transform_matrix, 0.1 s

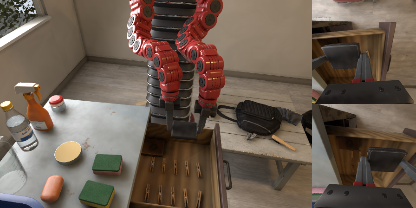R 577 89 839, 25 7 -97, -8 100 5, 0. L 570 215 839, 14 -4 -99, -6 100 -5, 0. Camera 1212 160 1524, -74 -15 -66, -20 98 0
right matrix: -0.965 -0.076 0.251 0.577 -0.060 0.996 0.070 0.089 -0.256 0.053 -0.965 0.839; gripper: 0.000
left matrix: -0.989 -0.064 0.137 0.570 -0.071 0.997 -0.044 0.215 -0.134 -0.053 -0.990 0.839; gripper: 0.000

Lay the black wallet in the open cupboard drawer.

right matrix: -0.964 -0.084 0.251 0.576 -0.064 0.994 0.087 0.095 -0.257 0.068 -0.964 0.840
left matrix: -0.988 -0.056 0.142 0.570 -0.065 0.996 -0.061 0.210 -0.138 -0.069 -0.988 0.839
